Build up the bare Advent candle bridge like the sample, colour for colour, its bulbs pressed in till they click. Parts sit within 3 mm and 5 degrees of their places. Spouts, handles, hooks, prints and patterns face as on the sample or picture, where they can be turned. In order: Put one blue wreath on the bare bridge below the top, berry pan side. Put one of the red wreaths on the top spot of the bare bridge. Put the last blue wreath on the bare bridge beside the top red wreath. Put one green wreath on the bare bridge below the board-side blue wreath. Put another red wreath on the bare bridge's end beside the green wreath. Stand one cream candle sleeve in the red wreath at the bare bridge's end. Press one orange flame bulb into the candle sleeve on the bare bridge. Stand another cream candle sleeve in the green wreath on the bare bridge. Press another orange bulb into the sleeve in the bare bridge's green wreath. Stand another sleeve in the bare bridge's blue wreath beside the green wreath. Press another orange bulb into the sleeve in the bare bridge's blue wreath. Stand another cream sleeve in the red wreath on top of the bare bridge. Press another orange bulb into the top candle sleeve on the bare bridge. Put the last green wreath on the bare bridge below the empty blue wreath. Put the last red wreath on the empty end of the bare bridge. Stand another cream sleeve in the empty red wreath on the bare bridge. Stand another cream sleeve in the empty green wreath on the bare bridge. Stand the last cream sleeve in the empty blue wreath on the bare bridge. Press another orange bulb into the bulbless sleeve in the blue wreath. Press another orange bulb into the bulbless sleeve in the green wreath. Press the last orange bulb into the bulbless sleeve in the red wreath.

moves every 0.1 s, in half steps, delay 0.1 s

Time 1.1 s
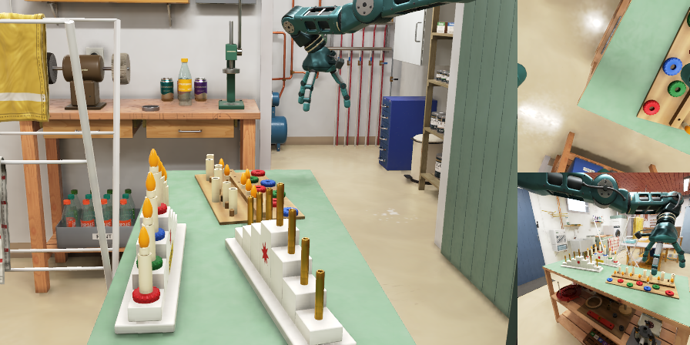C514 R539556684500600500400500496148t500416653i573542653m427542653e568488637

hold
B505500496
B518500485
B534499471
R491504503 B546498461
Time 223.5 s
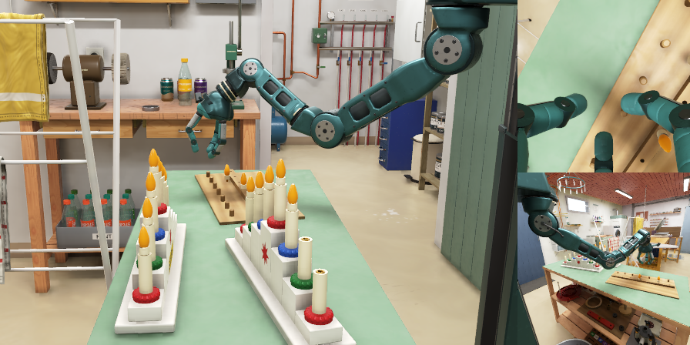C514 R463585651477597502596523516038t500473652i524514652m476514652e544561622

R542536593500506484500
R540534585502504482500
R529532561502502482500
R517528534502502484500
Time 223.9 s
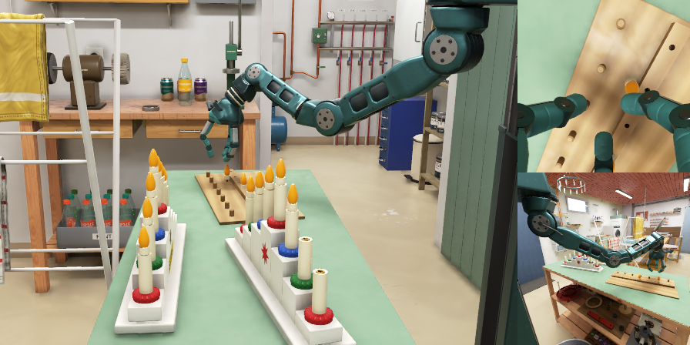C514 R471592668486599502598513513038t500473652i524514652m476514652e545556629

R506516514502500490500
R502506504502500496500
hold
hold
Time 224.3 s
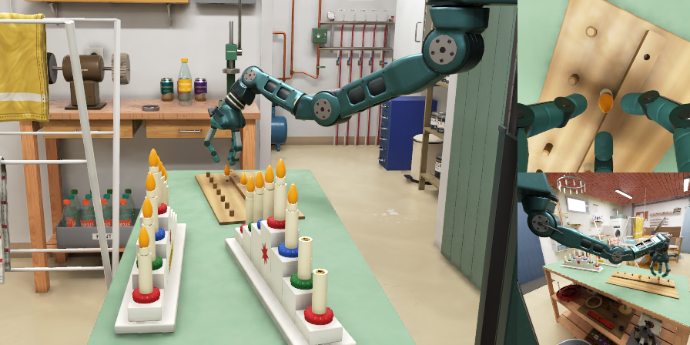C514 R473596673494600504599505513038t500473652i524514652m476514652e544551631

R500516500500504500500t500502500i498499500m501499500
R502532500500506500500t500504500i496498500m503498500
R502538500500506500500i496498500
R500534500t500504500i496498500m503498500
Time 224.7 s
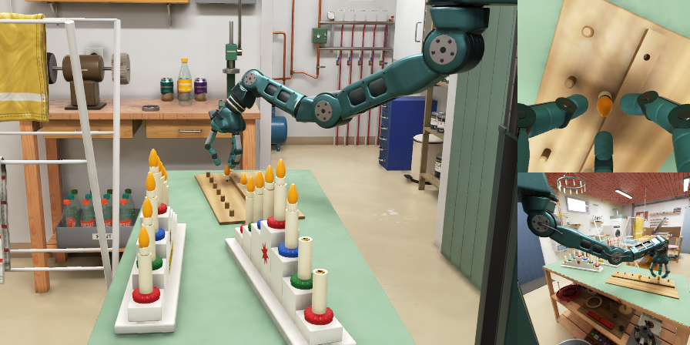C514 R473599673494600504599505510034t500475652i522513652m477513652e544553631

R500530500t500504501i496498500m503498501
R500524500i496498500m503498501
R500514500t500504500i496497500m504498500
Rt500506500i496497500m505497500
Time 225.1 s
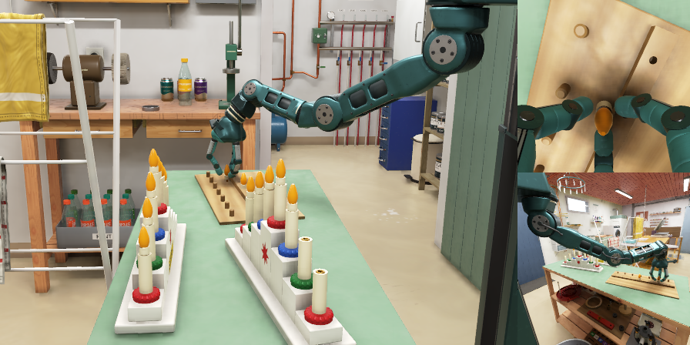C514 R473605673495600504599505509025t500480653i517510653m481511653e545554630

Ri496497500m505497500
Rt500505500i495497500m505497500
Rt500505500i495497500m505497500
R500496498t500501499i499499499m502499499
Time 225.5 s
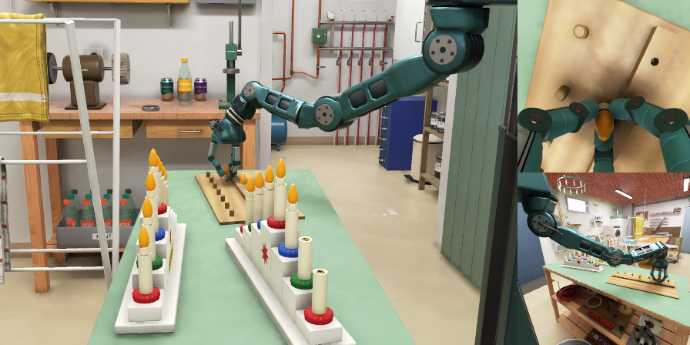C514 R473606673494600504599505509014t500486653i513507653m486508653e545555630

R498482488500498500500t500509495i488493493m513493493
R493466474500496500500t500518489i478487484m523487484
R485454448500490500500t500523486i472484478m529483478
R478448421500486500500
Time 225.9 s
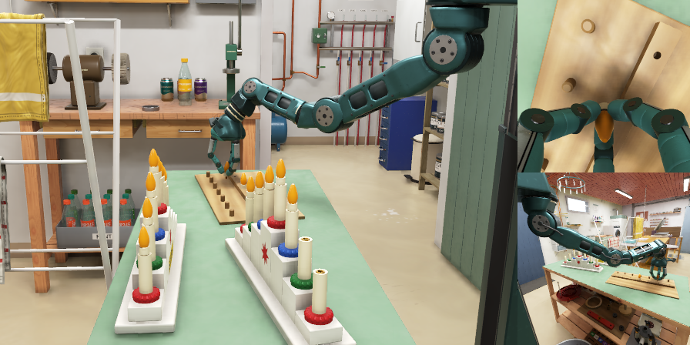C514 R473602670494600504599505510009t500488652i511506652m488507653e545555629

R476448405500484500500t500521487
R478452401500484498500
R480456401498484498500
R480456399498482498500
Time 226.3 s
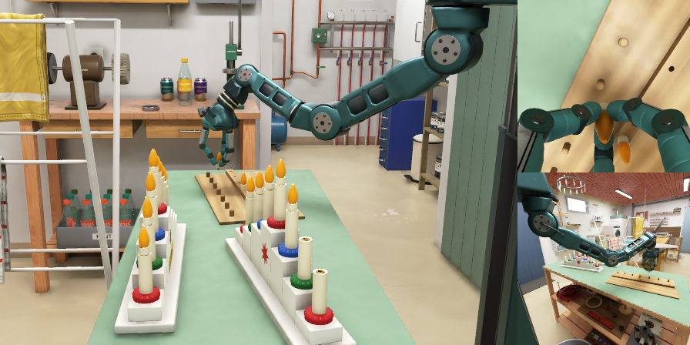C514 R468592652494600504598505521008t500489651i511506652m488507652e541559621

R485460398498482500500
R486460398500482500500
R491462396500482498500
R493462396498482498500
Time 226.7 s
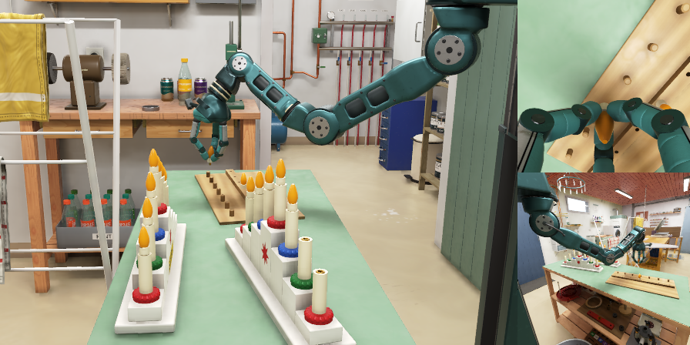C514 R465583630494600503594505534008t500489651i511506652m488507652e537559612

R495462396498482500500
R497464396498480500500
R501464394500480498500
R503466394500482498500
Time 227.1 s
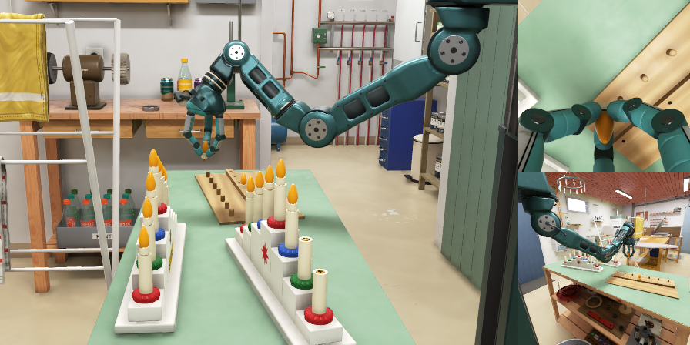C514 R463575608494600501588505547008t500489651i511506652m488507652e533559602

R507466394500482500500
R511468394498480500500
R513468394498480498500
R515470396498480498500
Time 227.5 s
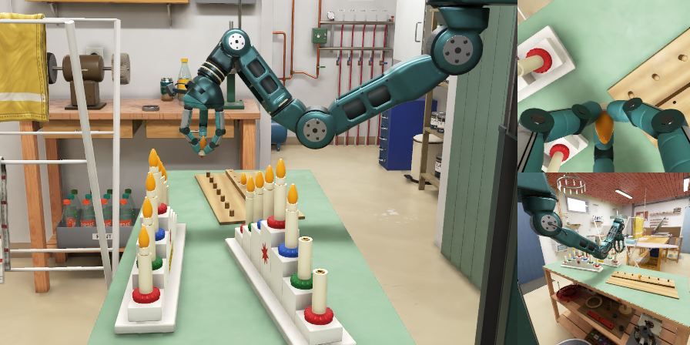C514 R465568585494600501581504559008t500489651i511506652m488507652e530557590

R519470396500480500500
R523472395500482500500
R527474395500482498500
R529474397498480498500
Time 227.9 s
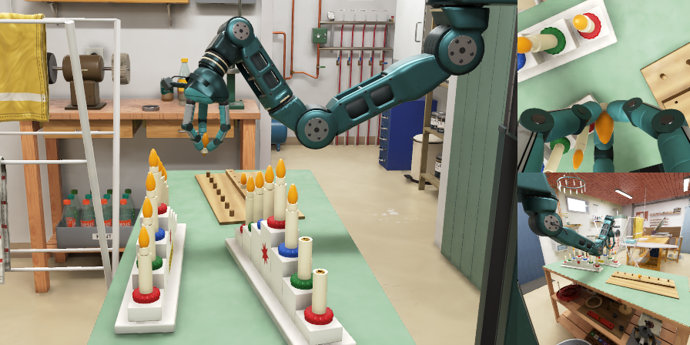C514 R469561563494600500572504570008t500489651i511506652m488507652e528554578

R531474397498480500500
R535478397500480500500
R538480399500480500500
R540480399500480498500
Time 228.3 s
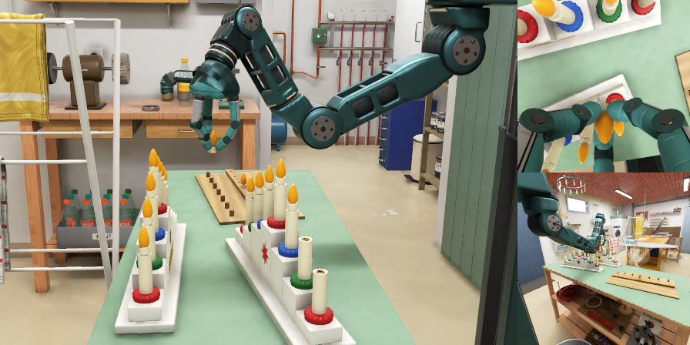C514 R476556538495600499559503580008t500489651i511506652m488507652e529551561

R542482399498482498500
R546486401498482500500
R548488403500482500500
R552490403500480500500
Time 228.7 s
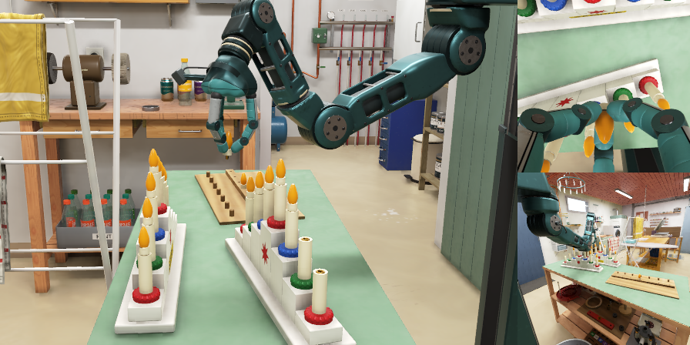C514 R484553519496600498549504587008t500489651i511506652m488507652e532548551

R554494403500480498500
R556498405500482498500
R558504407498482500500
R560510407498482500500
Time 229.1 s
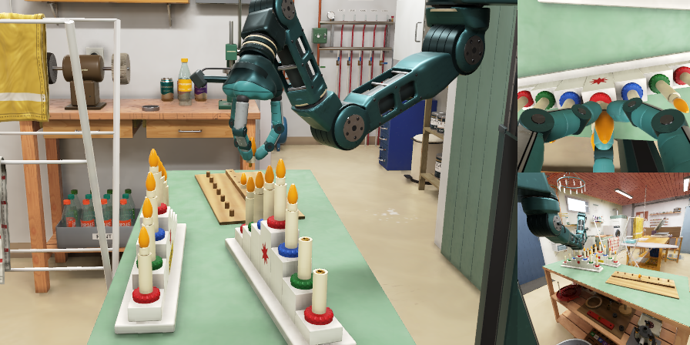C514 R496551498497600499537502593008t500489651i511506652m488507652e538546538

R562518411500482500500
R562528415500482500500
R556546427500486500500
R548558439500488500500
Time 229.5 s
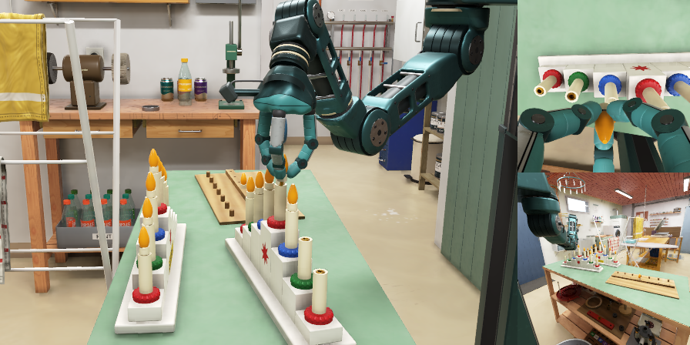C514 R511556477497600498522503597008t500489651i511506652m488507652e549548527

R531562461498492500500
R514554482498496500500
R504532496
hold
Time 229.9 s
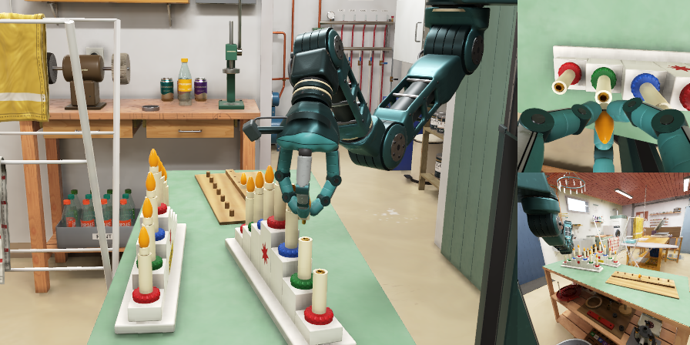C514 R516567470497600498518503598008t500489651i511506652m488507652e553554526

R500500500
hold
R500502500500500498500
R500504500504500494500
R500506500506500492500
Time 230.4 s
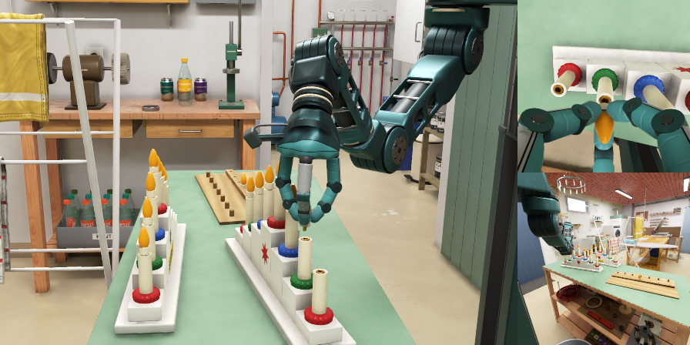C514 R516569470498600498518503598008t500489651i511506652m488507652e554554527

R500506500506500492500
R500510500504500494500
R502514500t500520488i473485480m528484478
R502518500
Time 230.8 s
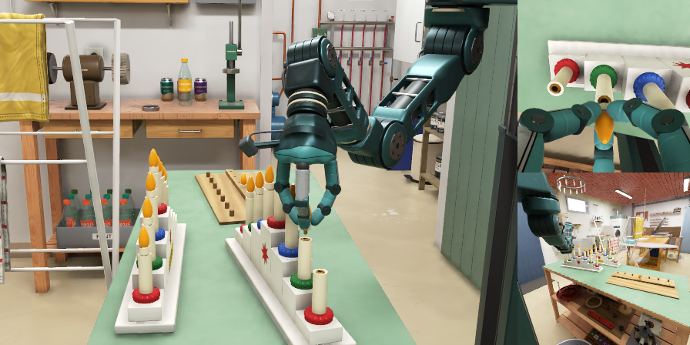C514 R516571470503600502518498598008t500489651i511506652m488507652e553552526

R500522500
R500526500
R500532500
R500542500
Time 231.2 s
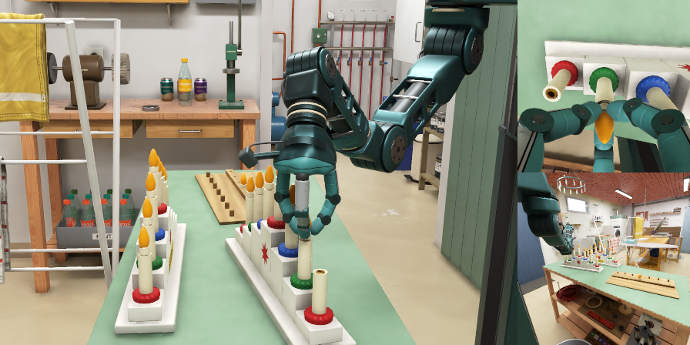C514 R516574470503600501518498598008t500489651i511506652m488507652e553554527

R500542500t500521488m527484480
hold
R500532500
R500522500
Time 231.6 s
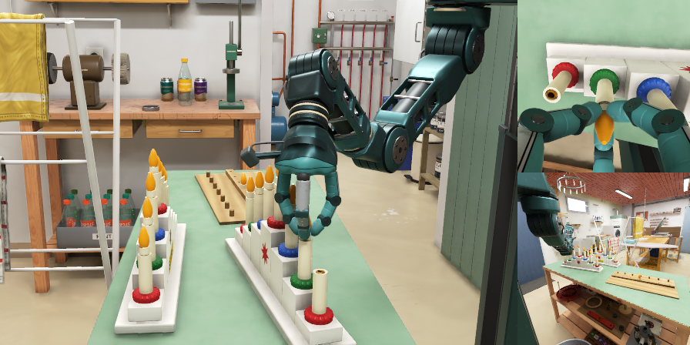C514 R516575470501600500518500598008t500489651i511506651m488507651e554555527

R500512500
R500504500
R500502500
hold
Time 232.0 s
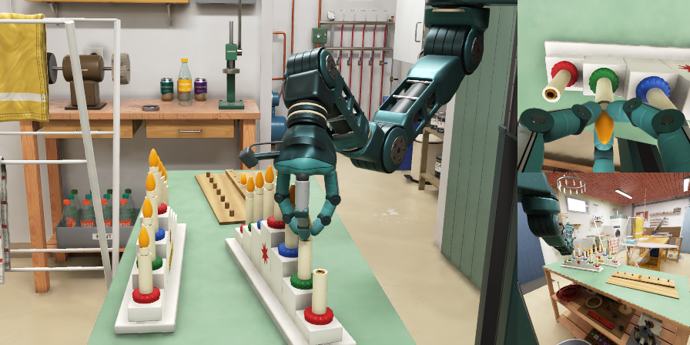C514 R516574470503600502518498598008t500489651i511506651m488507652e553554527

hold
Rt500511494i486492491m515491491
R500500500t500501500i499500500m501500500
Rt500499500i501500500m499500500
R500494500t500499500i501500500m499501500
R500474500t500498499i501501499m499501499
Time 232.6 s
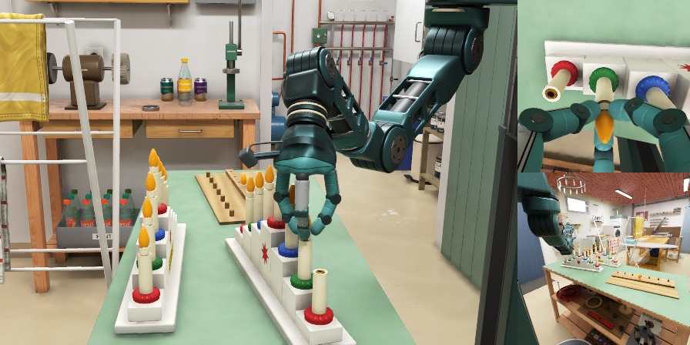C514 R516574470503600502518498598012t500487652i512507652m486508653e553554527

R498448502t500498499i502501499m498501499
R492418506t500491499i507504499m493504499
R484408516500502500500t500488501i510506501m491505500
R467420529500506500500
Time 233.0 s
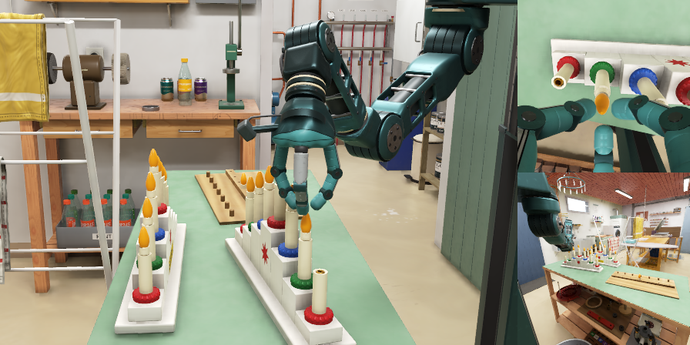C514 R515562471503600502518498598024t500480651i517510651m482510652e551548525

R449440545500510500500
R434462560500512500500
R426478570500512500500t500499500
R424494576500514500500
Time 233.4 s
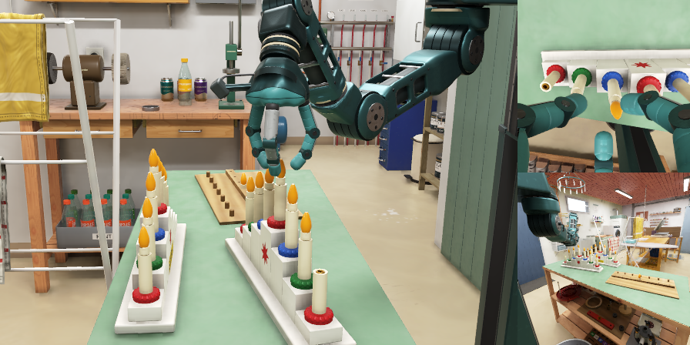C514 R502550483503600501526498597037t500473652i523513652m476514652e540538530

R424502580500516500500
R428510582500516500500
R432514584500514502500
R436518586500514502500
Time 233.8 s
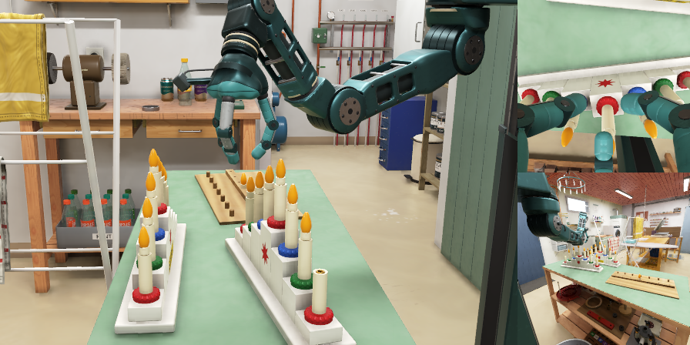C514 R488551498503600501536498593038t500473652i523513652m476514652e534538538

R440520589500516502500
R446522591500516500500
R450526593500516500500
R454528595502516500500
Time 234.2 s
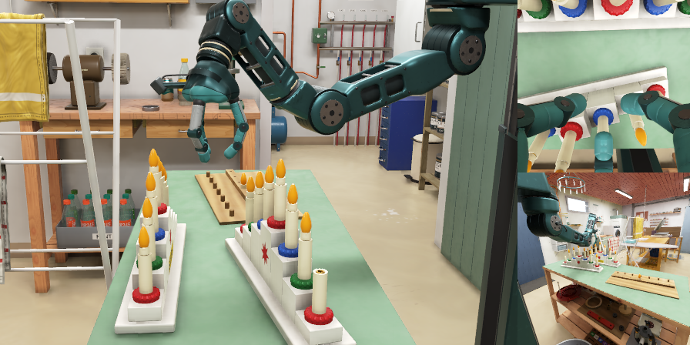C514 R476555517503600500546499589038t500473652i523513652m476514652e528541550

R460528597502516502500
R466528599500518502500
R470528601500518502500
R474528601500516500500
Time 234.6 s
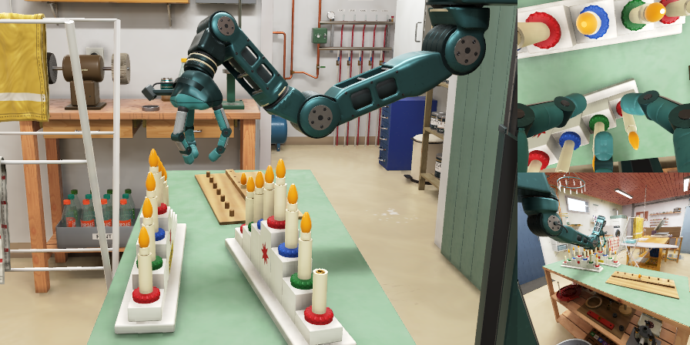C514 R467561538502600500557499582038t500473652i523513652m476514652e526545563

R480530602500516500500
R485532604500516500500
R491532604502516502500
R497530604502516502500
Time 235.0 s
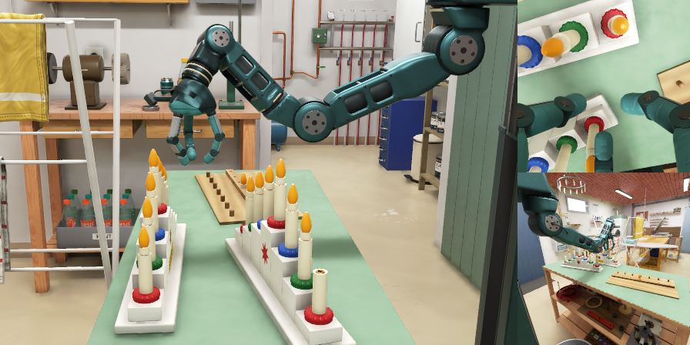C514 R463569563501600500567499574038t500473652i523513652m476514652e526551579

R503532604500516500500
R507532604500516500500
R511532604500516500500
R516532602502516500500
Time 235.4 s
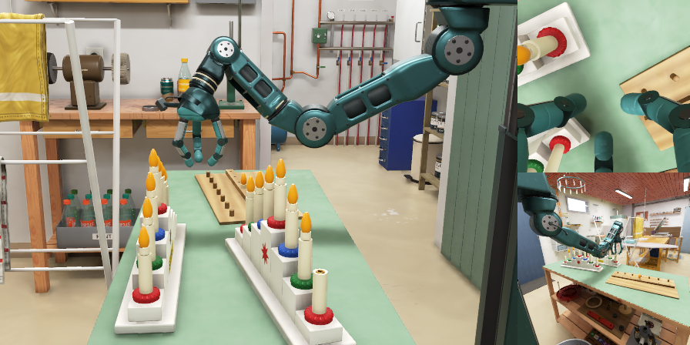C514 R464575582501600499575500566038t500473652i523513652m476514652e529556588

R520530603502516500500
R524530601500514500500
R528530601500514502500
R532530599502514502500
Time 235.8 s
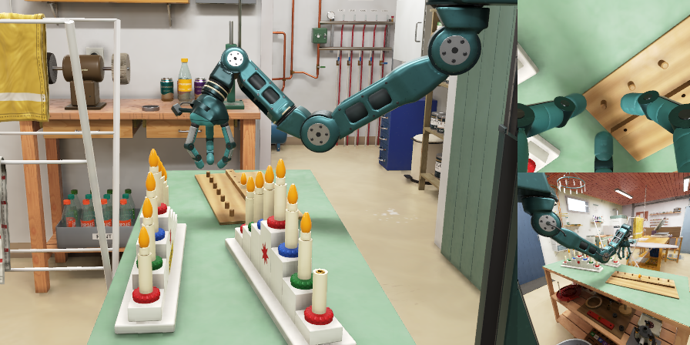C514 R469582607500600499582500557038t500473652i523513652m476514652e536562602

R536530599502514500500
R540528597500514500500
R542530597500514500500
R544530595500514500500
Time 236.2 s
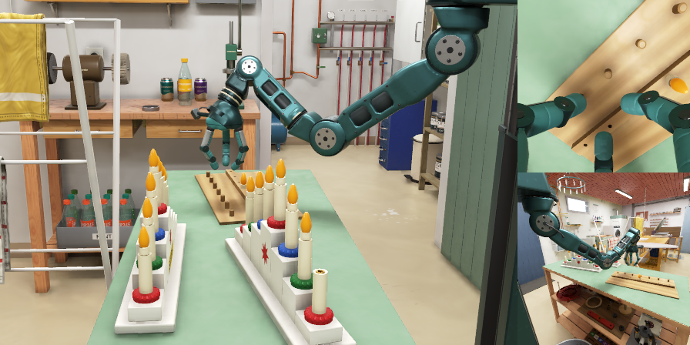C514 R476588625500600499587500549038t500473652i523513652m476514652e541566610

R544528589502512500500
R538524573502510500500
R527520551500506500500
R513512526
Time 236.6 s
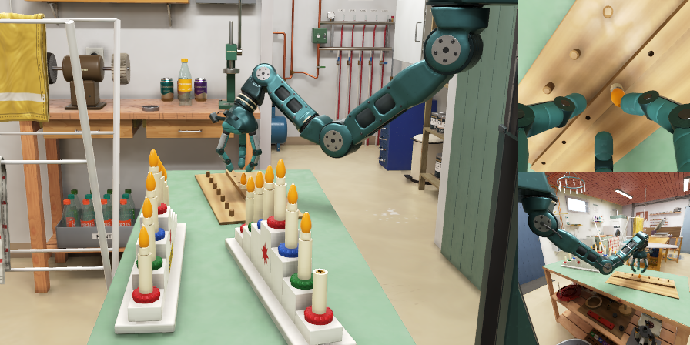C514 R485593642500600500591500541038t500473652i523513652m476514652e548569618

R504504508
hold
hold
R500516500t500502500i498499500m502499500
R502532500t500505500i496498500m504498500
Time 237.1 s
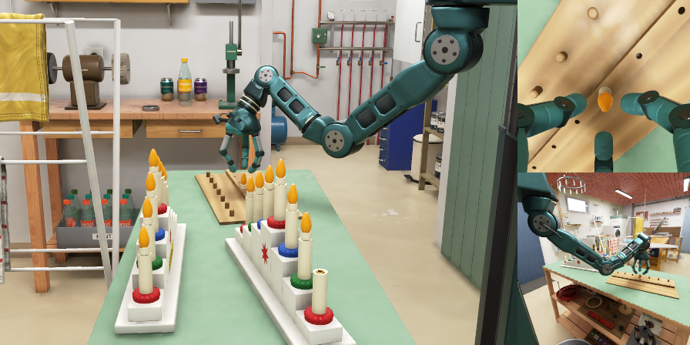C514 R486595644500600500591501541038t500473652i523513652m476514652e550569619

R502540500i496497500
R502536500t500505500i496497500m504498500
R500530500t500505500i496497500m504498500
R500524500t500505500i496497500m504498500
